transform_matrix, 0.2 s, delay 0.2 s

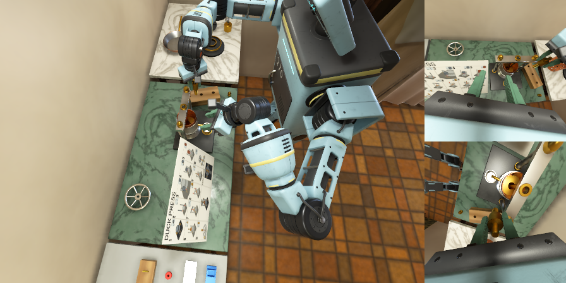R 462 -43 1087, 0 1 -100, 90 43 1, 30. L 422 202 1198, 60 -28 -75, -42 -91 0, 42. Base. Camera 427 522 1801, -3 -37 -93, -100 8 0
right matrix: -0.430 0.903 0.000 0.462 0.903 0.430 0.011 -0.043 0.010 0.005 -1.000 1.087; gripper: 0.030
left matrix: 0.677 -0.421 0.604 0.422 -0.316 -0.907 -0.278 0.202 0.665 -0.002 -0.747 1.198; gripper: 0.042
base: 0.000 0.000 0.000

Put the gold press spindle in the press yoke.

right matrix: -0.882 0.471 0.001 0.482 0.471 0.882 0.010 -0.002 0.004 0.010 -1.000 1.103; gripper: 0.026
left matrix: 0.677 -0.421 0.604 0.422 -0.316 -0.907 -0.279 0.202 0.665 -0.002 -0.747 1.198
